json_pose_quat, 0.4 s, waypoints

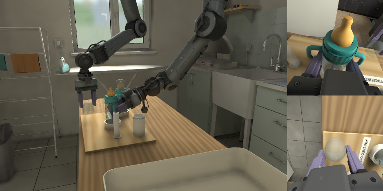R 261 -274 74, -1 0 -100, -90 43 1, 53. L 289 -98 81, 70 -58 -42, -64 -77 0, 57. Base. Camera 943 469 375, -82 -51 -26, -52 85 -1
{"right": {"position": [0.261, -0.274, 0.074], "rotation": [0.002, 0.534, -0.846, -0.002], "gripper": 0.053}, "left": {"position": [0.289, -0.098, 0.081], "rotation": [0.183, 0.793, -0.286, 0.505], "gripper": 0.057}, "base": [0.000, 0.000, 0.000]}

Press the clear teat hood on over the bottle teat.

{"right": {"position": [0.275, -0.191, 0.199], "rotation": [0.005, 0.708, -0.706, -0.001], "gripper": 0.048}, "left": {"position": [0.289, -0.098, 0.082], "gripper": 0.045}}
